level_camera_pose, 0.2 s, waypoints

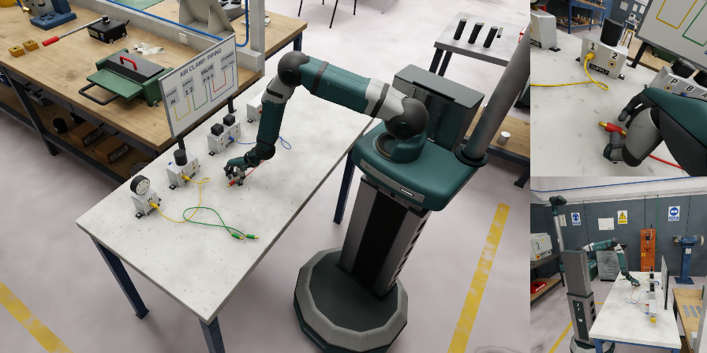R -132 1096 1014, -20 95 -24, -69 4 73, 13, tips 17 27 106, 17 66 108, 6 43 74. Base. Camera 1105, 0 72 69, 100 0 0
R467774504480595476431504573013t500500500i500500500m500500500 B500500500

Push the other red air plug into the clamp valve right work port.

R467777503480595477432503573013t499500500m500500499
